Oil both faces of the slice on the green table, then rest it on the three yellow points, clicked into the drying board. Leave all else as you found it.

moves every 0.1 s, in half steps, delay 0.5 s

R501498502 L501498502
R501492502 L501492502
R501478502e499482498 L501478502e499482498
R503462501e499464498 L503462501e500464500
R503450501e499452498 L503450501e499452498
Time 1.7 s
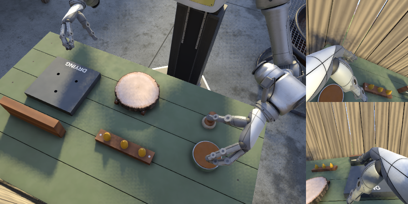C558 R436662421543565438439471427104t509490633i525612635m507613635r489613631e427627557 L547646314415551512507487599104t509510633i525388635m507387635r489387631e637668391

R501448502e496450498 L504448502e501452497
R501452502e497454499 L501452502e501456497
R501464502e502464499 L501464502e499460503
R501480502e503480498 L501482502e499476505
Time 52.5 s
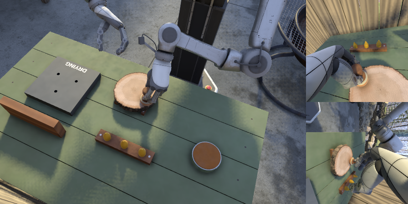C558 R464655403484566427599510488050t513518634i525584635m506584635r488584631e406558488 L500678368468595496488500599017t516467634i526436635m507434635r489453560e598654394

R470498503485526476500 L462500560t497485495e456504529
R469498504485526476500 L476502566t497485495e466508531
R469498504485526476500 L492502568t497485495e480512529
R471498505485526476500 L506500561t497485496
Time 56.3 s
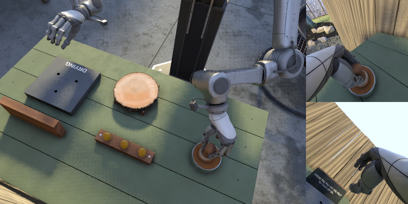C558 R420652406457550425491415448050t513518634i525584635m506584635r488584631e407596515 L555680317477595477430500572017t516467634i526436635m507434635r489453560e624650390

L494498507t497485496
L482482517t497485496
L460466532500504500500t497485495
L437456549500508500500t497485495m500507497e458498491
L424462560500514500500t497485495e453500493
L416478566500522500500t497485496e453504500
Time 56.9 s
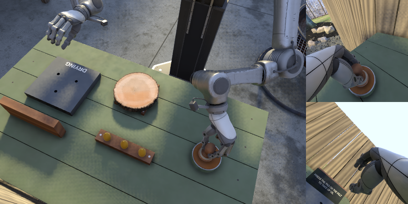C558 R420652405457550425491415448050t513518634i525584635m506584635r488584631e407597515 L555680317477595477430500572017t516467634i526436635m507433635r489453560e624650390

L414490567501526502500t497485496e455504503
L414496567501526502500t497485496e453504504
L414498567501526502500t497485495e452504505
L414498567500528500500t497485495e450502506
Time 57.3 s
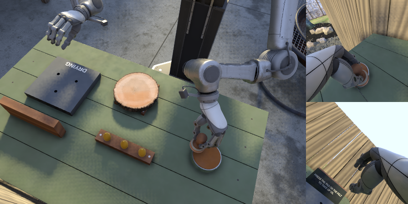C558 R420652405457550425491415448050t513518634i525584635m506584635r488584631e407597515 L545674324476595478433500574017t516467634i526436635m507433635r489453560e619650389

L414498567500528500500t497485495e450500506
L412498567501528502500t497485495e448500507
L412498567501528502500t497485496e446498508
L414498567501528502500t497485496e444496508
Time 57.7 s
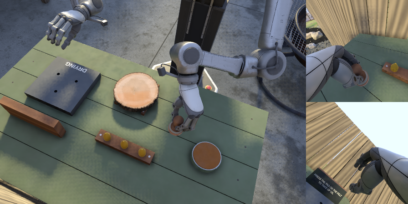C558 R420652405457550425491415448050t513518634i525584635m506584635r488584631e407597515 L523672340472595483450500586017t516467634i526436635m507433635r489453560e606652390

L416498566501528502500t497485496e444492508
L414500567501526502500t497485495e441492510
L417504563501522502500t497485495e438492514
L426514559500514500500t497485495e439496522
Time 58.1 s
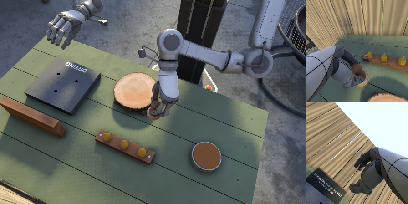C558 R420652405457550425491415448050t513518634i525584635m506584635r488584631e407597515 L504672355470595489468501595017t516467634i526436635m507433635r489453560e595652392

L442522547t497485495i498507498e451498523
L467526529501502502500t497485496
L485522525t498485496
L491510542t498485495
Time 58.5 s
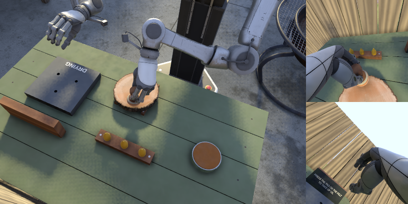C558 R420652405457550425491415448050t513518634i525584635m506584635r488584631e407597515 L488672367468595495484500599017t516467634i526436635m507433635r489453560e586651393

L495500560t498485495
L506500570t498485495
L521500569t498485496e503518525
L538500562t498485496e517520518
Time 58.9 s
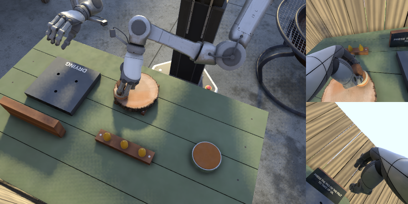C558 R420652405457550425491415448050t513518634i525584635m506584635r488584631e407597515 L476678376468595496489500599017t516467634i526435635m507433635r489453560e576651398

R504496500 L551500551t498485496e530522517
L562500539t498485495e539524513
L569502525t498485495e551520505
L574502507t498485495e558516497
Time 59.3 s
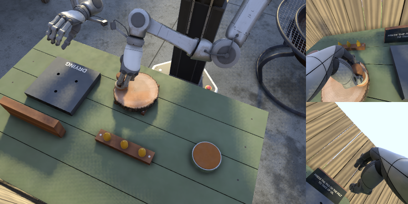C558 R420652405457550425491415448050t513518634i525584635m506584635r488584631e407597515 L476678388468595496489500599017t516467634i526435635m507433635r489453560e574653403

L575500489t498485496e562510491
L571500471t498485496e563506484
L561500456t498485496e560498477
L549500444t498485496e553492471
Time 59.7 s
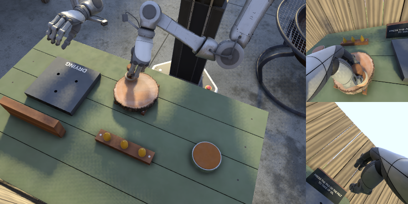C558 R420652405457550425491415448050t513518634i525584635m506584635r488584631e407597515 L487678398467594496489500599017t516467634i526435635m507433635r489453560e580658407

L535500437t498485496e541486470
L521500435t498485496e528484471
L516496440t498485495e520482473
L523484450t498486496i499506498m499506498
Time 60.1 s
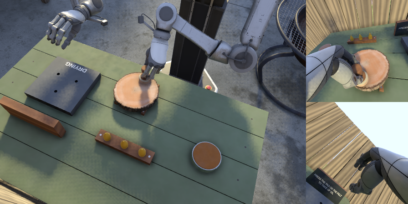C558 R420652405457550425491415448050t513518634i525584635m506584635r488584631e407597515 L501678395467594497489500599017t516467634i526435635m507433635r489453560e594661405

L536474450498496501500t497488496i499505498
L551470439498488501500t497490497m500505499
L563476427500480500500t497490497e536484479
L567486420500474500500t497490497i499505499m500505498e535484481
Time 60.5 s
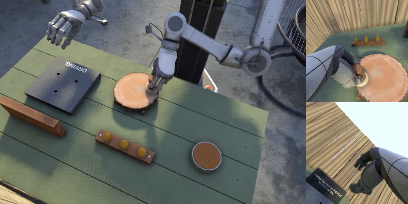C558 R420652405457550425491415448050t513518634i525584635m506584635r488584631e407597515 L507678382468595497489500599017t516467634i526436635m507433635r489453560e603659399

L566494419498468501500t497488496m500506497e530488488
L566498419500466500500t498486496i499506498m499507497e523492493
L568500418499466498500t498485495i498507497e521492492
L567498420497466499500t498485495e517490490
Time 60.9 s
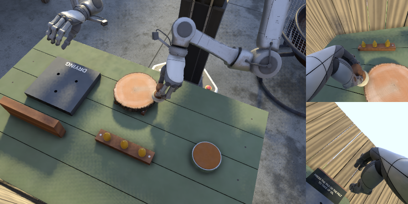C558 R420652405457550425491415448050t513518634i525584635m506584635r488584631e407597515 L515673369468595495484500599017t516467634i526435635m507433636r489453560e610656395

L568498419497466499500t498485496e515488489
L567498418500466500500t498485496i499507498m500507497e510488489
L566502419500468500500t498485496e509486487
L565508421497470499500t498485496e511486486
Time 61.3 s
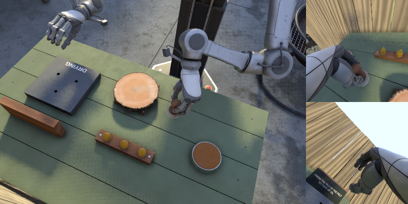C558 R420652405457550425491415448050t513518634i525584635m506584635r488584631e407596515 L529672351470595489462499592017t516467634i526436635m507433635r489453560e617653392

L561516427497478499500t498485495e515488489
L551526439t498485495e519490493
L537532456500496500500t498485495e519494498
L521530479t497486496
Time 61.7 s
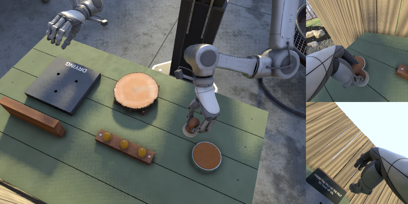C558 R420652405457550425491415448050t513518634i525584635m506584635r488584631e407596515 L543672333474595482440499580017t516467634i526435635m507433635r489453560e621651390

L508522494t497486496
Lt497486496
Lt498485496
L503506501t498485495m500507498
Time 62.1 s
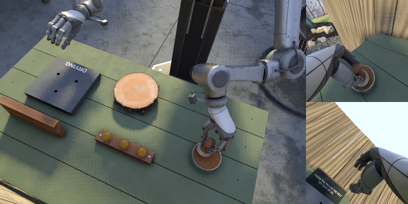C558 R420652405457550425491415448050t513518634i525584635m506584635r488584631e407596515 L555677318477595478431500572017t516467634i526435635m507433635r489453560e625649388

Lt498485495
Lt497485495
L495498509t498485496m500506498
L483482521t498485496
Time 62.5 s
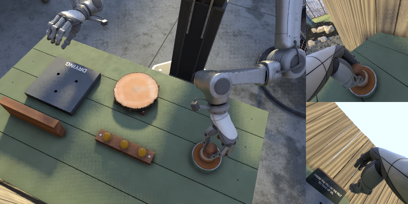C558 R420652405457550425491415448050t513518634i525584635m506584635r488584631e407596515 L556680316477595477430500571017t516467634i526436635m507434635r489453560e626649389

L464466537498504501500t498485496
L444456555498508501500t498485496e464502495
L432462567500512500500t498485496e459502497
L426476574502518499500t498485496e455506503
L423490576500522500500t498485495e457510507
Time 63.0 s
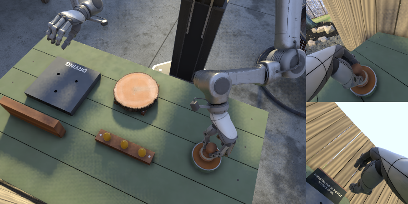C558 R420652405457550425491415448050t513518634i525584635m506584635r488584631e407597515 L555680317477595478430500571017t516467634i526436635m507433635r489453560e626649389

L423498576501524502500t497487496i499506498e458512509
L423500576501524502500t497489497i499505499m500505499e456510510
L424498578500524500500t497488496i499505498m500506498e451508509
L424498578500524500500t497488496e450508510
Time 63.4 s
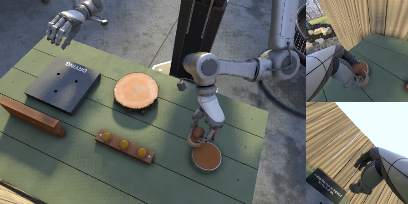C558 R420652405457550425491415449050t513518634i525584635m506584635r488584631e407596515 L541672331475595479436500577017t516467634i526436635m507433635r489453560e617650389

L423498576503524501500t497487496i498506498e448506511
L423498576503524501500t497487496e448504511
L425498575501524502500t498486496i498507498m499507497e446502512
L425498575500524500500t497487496i499506498e446500512
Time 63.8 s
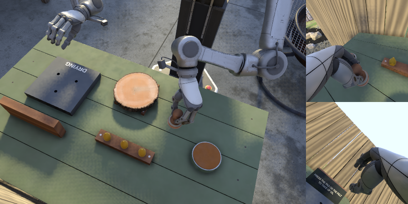C558 R420652405457550425491415448050t513518634i525584635m506584635r488584631e407596515 L526672345472595483449501586017t516467634i526435636m508433636r489453560e611652390

L423498576500524500500t497489497i499505498m499506498e442498514
L423498576501524502500t497489497e441496516
L423500576501524502500t497487496i499506498e441496516
L428506573501520502500t498486496i499507498m500507497e441496521
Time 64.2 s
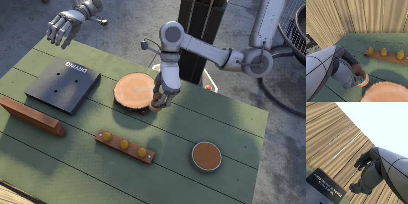C558 R420652405457550425491415448050t513518634i525584635m506584635r488584631e407596515 L509672362470595488465500594017t516467634i526435635m508433636r489453560e599653393

L434514566501512502500t498485496e443498529
L449520552t498485496e454500528
L471526533t498485496
L499522522t498485495
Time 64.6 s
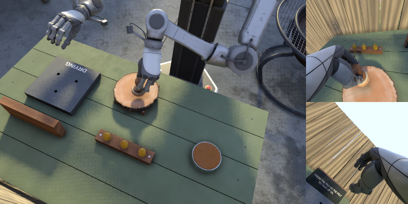C558 R420652405457550425491415448050t513518634i525584635m506584635r488584631e407597515 L492672378469595493481501598017t516467634i526435635m507433636r489453560e587653396

L530510530t498485495
L555502536t498485495
L568502532t497486496e548522504
L576500517t497486496e557516495
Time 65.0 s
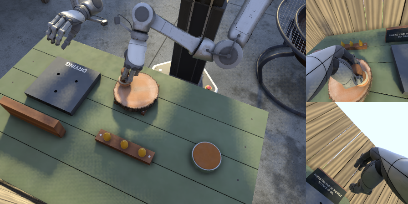C558 R420652405457550425491415448050t513518634i525584635m506584635r488584631e407597515 L479676391468595496489500599017t516467634i526435635m507433635r489453560e576653402

L578500497t497486496e564512490
L576502478t497485496e568508484
L567500460t498485496e567500478
L554500446t498485496e558492473
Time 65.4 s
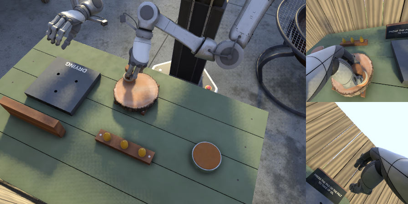C558 R420652405457550425491415448050t513518634i525584635m506584635r488584631e407597515 L485678397467594496489500599017t516467634i526435635m507433635r489453560e579656405

L540500435t498485496e547484469
L523500427t498485496
L505500425t498485495
L486500427t498485495
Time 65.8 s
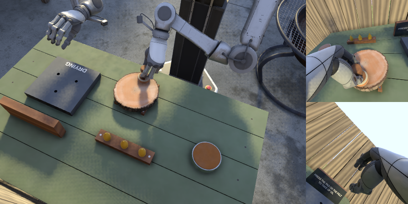C558 R420652405457550425491415448050t513518634i525584635m506584635r488584631e407597515 L500678395467594496489500599017t516467634i526435635m507433635r489453560e593659403

L467500434t498485495e475474470
L450500446t498485496
L438500463t498484495
L434500487t498484495
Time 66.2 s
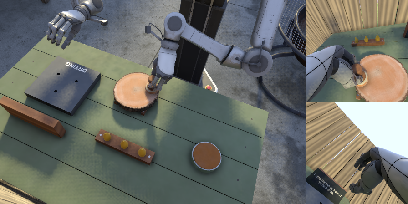C558 R420652405457550425491415448050t513518634i525584635m506584635r488584631e407597515 L507678381468595497489500599017t516467634i526436635m507434635r489453560e603657397

L435500517t498484495e433490507
L445500539t498485495
L464500550t498485495
L483500554t498485496
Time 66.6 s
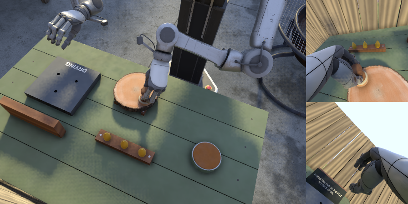C558 R420652405457550425491415448050t513518634i525584635m506584635r488584631e407597515 L498678368468595497489500599017t516467634i526436635m507434635r489453560e599652391

L504500556t498485496
L516500554t498485496e501514517
L523500553t498485496e507512514
R503498501 L529500544t498485495
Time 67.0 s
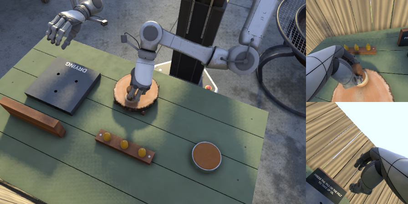C558 R420652405457550425491415448050t513518634i525584635m506584635r488584631e407597515 L486678372468595496489500599017t516467634i526436635m507433635r489453560e586650392

L541500527t498485495
L548500504t498485495
L543500480t497485496
L529500462t497485496
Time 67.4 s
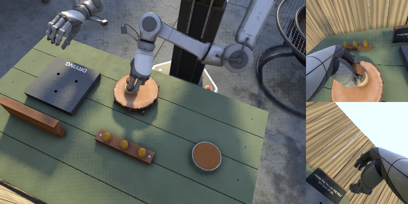C558 R420652405457550425491415448050t513518634i525584635m506584635r488584631e407597515 L486678382468595496489500599017t516467634i526436635m507433635r489453560e584653397

L505500454t498485496e509484476
L485500454t498485495
L472500458t498485495
L482494466500500500500t498485495m500506498
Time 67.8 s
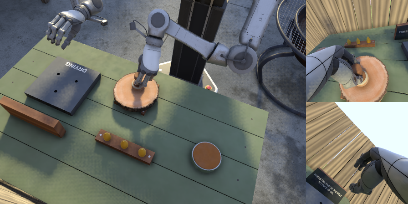C558 R420652405457550425491415448050t513518634i525584635m506584635r488584631e407597515 L495678385467594496489500599017t516467634i526436635m507433635r489453560e592656398

L516484477t498484495
L555472481498496501500t498485496e539498484
L585470478499488503500t498485496e556500487
L599478476500478500500t497486496e563506497
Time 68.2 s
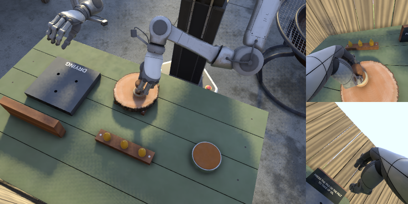C558 R420652405457550425491415448050t513518634i525584635m506584635r488584631e407597515 L494678377468595496489500599017t516467634i526436635m507434635r489453560e592653395

L605488473500470500500t498485496e559512508
L606496472500464500500t498485495e558516515
L607498470500462500500t498485495e557514518
L605498471499462498500t498485495e549520530
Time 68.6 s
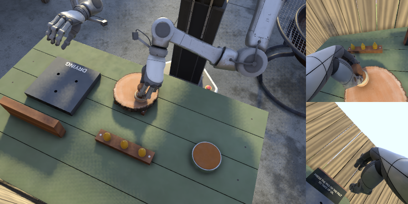C558 R420652405457550425491415448050t513518634i525584635m506584635r488584631e407597515 L499674371468595495486500599017t516467634i526436635m507433635r489453560e595652392

L605498471499462498500t498485496e519560593
L608502472499462498500t498485496e497578625
L612508474499462498500t498485496e500560608
L604520476499466498500t498485495e510538583
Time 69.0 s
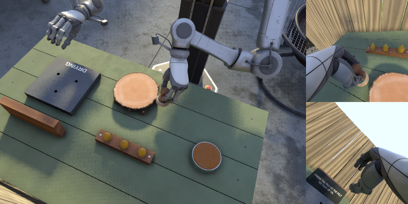C558 R420652405457550425491415448050t513518634i525584635m506584635r488584631e407597515 L520672365469594489465499594017t516467634i526436635m507433635r489453560e608654393

L592544475499476498500t498485495e517530583
L577560480499486498500t498485495e530520568
L558560486t498485496
L536550492t498485496
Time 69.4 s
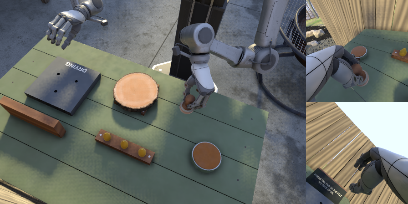C558 R420652406457550425491415448050t513518634i525584635m506584635r488584631e407597515 L545672357473594481439499579017t516467634i526436635m507433635r489453560e615667414

L519536498t498485496
L507520501t498485495
L503508501t497490497i499505499m500505499
Lt497490497
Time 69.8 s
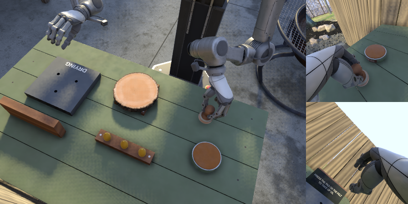C558 R420652405457550425491415448050t513518634i525584635m506584635r488584631e407597515 L561683352476595478431499572017t516467634i526436635m507433635r489453560e621671428

Lt497490497
Lt497489497
Rt500499500i500501501m500499500 Lt497489497
Rt499494501i498507502m499491497r500495499 Lt497489497
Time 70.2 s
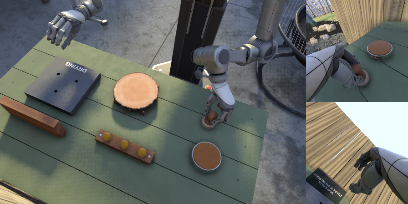C558 R420652405457550425491415448050t513518634i525584635m506584635r488584631e407597515 L564688352477595478430500572017t516467634i526436635m507433635r489453560e624672430

Rt497485502i495517502m499475481r499479489 Lt497489497
Rt497477500i494523499m500467460r500461464 Lt497489497
Rt497479498i493518497m501475456r501467449 Lt497489497
Rm501490468r502485456 Lt498489497
Rm501498488r501498482 Lt498489497
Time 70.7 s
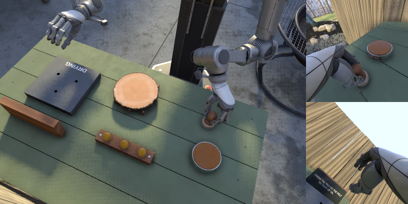C558 R420652405457550425491415448051t513517634i525585636m506583635r488584631e407597515 L564688352477595478430500572017t516467634i526435636m508433636r489453560e624672430

Rm500500494r500500494 Lt498489497
Ri500501500r500501497 Lt498489497
Lt498489497
Lt498489497
